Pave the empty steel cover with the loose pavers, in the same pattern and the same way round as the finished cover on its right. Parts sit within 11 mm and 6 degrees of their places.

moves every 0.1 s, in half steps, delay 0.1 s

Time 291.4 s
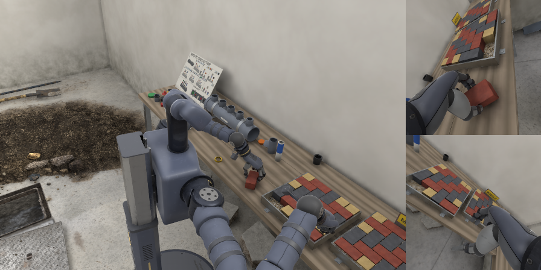C534 R598714422500600500584500555054t515512625i524582625m506581626r490540566l478539560e529686348 L567758540500600500406500533042t515482624i523425625m506425625r490460560l479460554e489714606

L527448453500468500500e573500470
L528456452500466500500t504457484i498522495l500499498e578502462
L526466451500464500500t504458484r499499499e579502456
L526474451500464500500e578500448
L527482449502466501500
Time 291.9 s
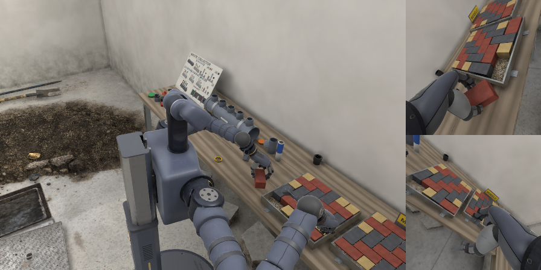C534 R598714422500600500584500555054t515512625i524582625m506581626r490540566l478539560e529686348 L574747528500600499400500503042t515482624i523425625m506425625r490459557l478459552e510715595

L527486449502466501500t504459485m500522493r500499499l500499499
L526490451500466500500
L526492451501464498500
L526494451501464498500t503460486i499521495m499521492r500499499
L526498451500466500500t503461486i499520495e553486433
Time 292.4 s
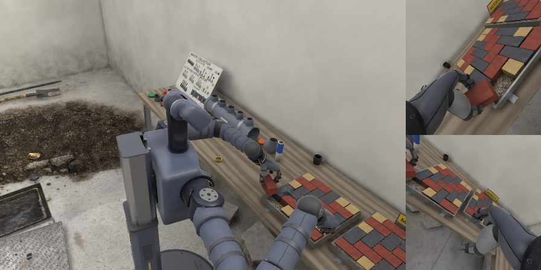C534 R598714422500600500584500555054t515512625i524582625m506581626r490540566l478539560e529686348 L582744514500600500405500470042t515482624i523425625m507425626r490458556l478458551e527716577

L524504454500470500500t503462487e546474441
L521510459500472500500m499520493e538476446
L515514470500478500500i498519495e528484456
L510514478501484498500e519484472
L506506490
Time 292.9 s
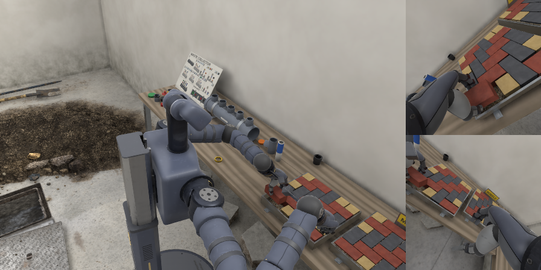C534 R598714422500600500584500555054t515512625i524582625m506581626r490540566l478539560e529686348 L587747504499600500415499447042t515482624i524425625m506425626r490457555l478458551e536710564

L501500498500498500500
hold
hold
L498498499
L498502499
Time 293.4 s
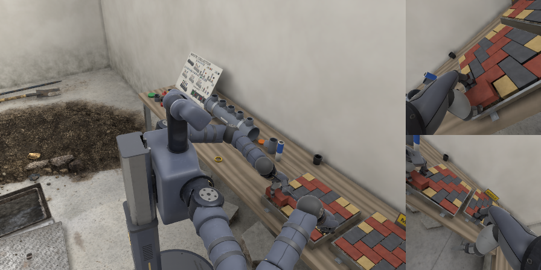C534 R598714422500600501584500555054t515512625i524582625m506581626r490540566l478539560e529686348 L588748503500600500416500445042t515482624i524425625m506425626r490457555l478458551e537710564

L498506499e500494504
L499508502e501488505
L499508502e500488507
L499508502e500494504
L498508499e499500502
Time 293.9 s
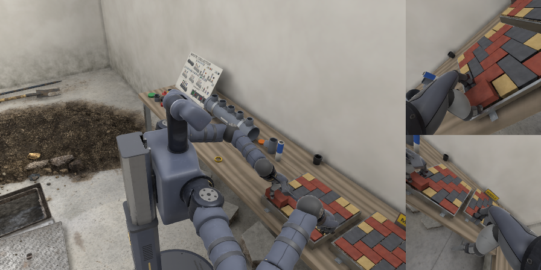C534 R598714422500600501584500555054t515512625i524582625m506581626r490540566l478539560e529686348 L588751503500600500416500445042t515482624i524425625m506425626r490457555l478458551e537709564

L498508499e499502502
L500508500e499502502
L500510500e499502502
L500510500
L500510500t501478495i499511498m500512497
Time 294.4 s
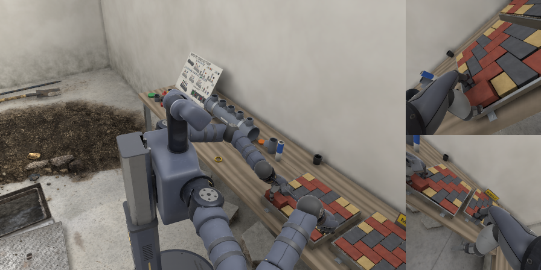C534 R598714422500600501584500555054t515512625i524582625m506581626r490540566l478539560e529686348 L588754503500600500416500445042t515482624i524425625m506425626r490457555l478458551e537710564

L500506500t500498500i500501500m500501500
L500502500t500501500i500499500m500499500
Lt500502500i500497500m500497500
Lt500502499i500495500m500496500
Lt500507499i500491500m500492500r500501502l500501501
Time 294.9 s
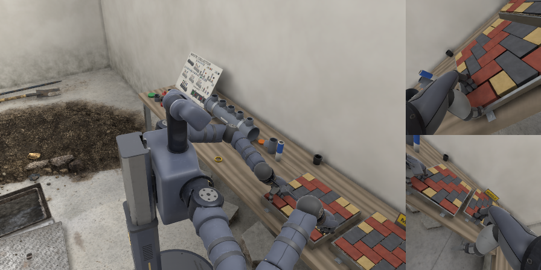C534 R598714422500600501584500555054t515512625i524582625m506581626r490540566l478539560e529686348 L588755503500600500416500445046t515485624i524424625m506424625r490457555l478458551e536710564

Lt500505500i500490500m500491500r500502504l500502504
Lt500502500i501489500m500491500r500502507l501502506
Lt500499500i501490500m501493500l500501504
Lt500498500i500499500l500500502
Li500503500r500500502l500500502
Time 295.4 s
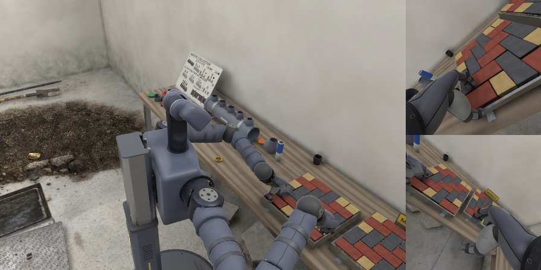C534 R598714422500600501584500555054t515512625i524582625m506581626r490540566l478539560e529686348 L588755503500600500416500445061t515489624i524412625m506415625r490459562l478460556e536710564

Lr500500502
Li500503500r500500502
L500502500i500503500m500500501r500500502l501500501
hold
L496494507t500506501i500495501m500494501
L489478519i500495500m500493500l500501501
L478466538t500504500i500497500m500497500e485480542
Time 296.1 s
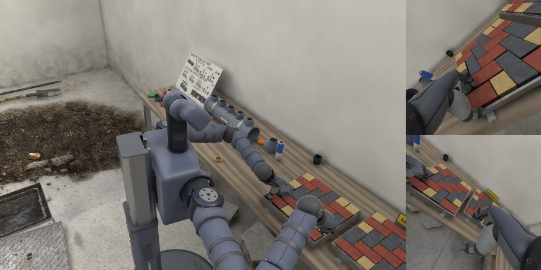C534 R598714422500600501584500555054t515512625i524582625m506581626r490540566l478539560e529686348 L587754504500600500416500445064t515491625i524413626m507411626r490459566l479460559e536709566

L464462558m500502500e477454563
L454462571m500504500e466454575
L449462579e452470579
L447464583e442478580
L448462585
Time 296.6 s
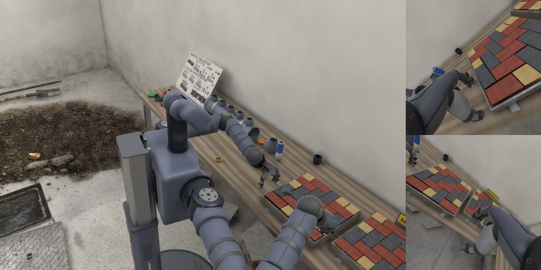C534 R598714422500600501584500555054t515512625i524582625m506581626r490540566l478539560e529686348 L577744521500600500416500445066t515493624i524412625m507412625r490459566l478461559e525700585

L448462585
L447462583
L447462583
L448464585e403472564
L448464585
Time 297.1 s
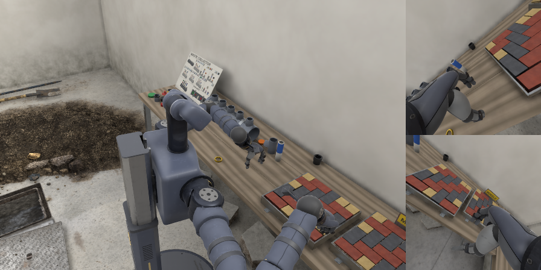C534 R598714422500600501584500555054t515512625i524582625m506581626r490540566l478539560e529686348 L562734544500600500416500445066t515493624i524412625m507412625r490459566l478461559e502695604

L447462583
L447462583
L447462583
L449464584
L449462584
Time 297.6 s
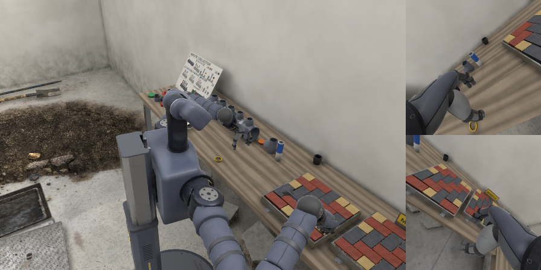C534 R598714422500600501584500555054t515512625i524582625m506581626r490540566l478539560e529685348 L548724567500600500416500445066t515493624i524412625m507412625r490459566l478461559e471690614

L448462585
L446464584
L448470581
L453480577
L460490565
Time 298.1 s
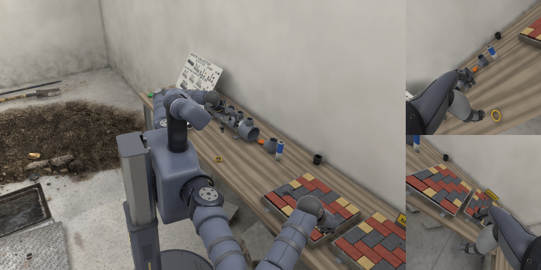C534 R598714422500600501584500555054t515512625i524582625m506581626r490540566l478539560e529685348 L534715589500600500416500445066t515493624i524412625m507412625r490459566l478461559e441687611

L470498547
L483500529
L493500512
L498500503
hold
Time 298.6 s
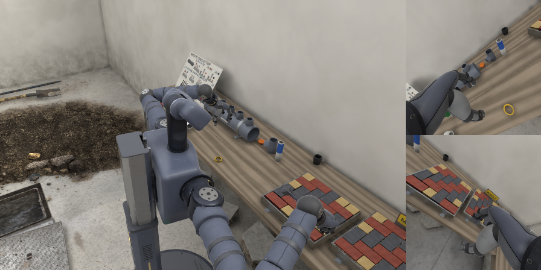C534 R598714422500600501584500555054t515512625i524582625m506581626r490540566l478539560e529685348 L528714599500600500416500445066t515493624i524412625m507412625r490459566l478461559e433687608

hold
hold
hold
hold
hold
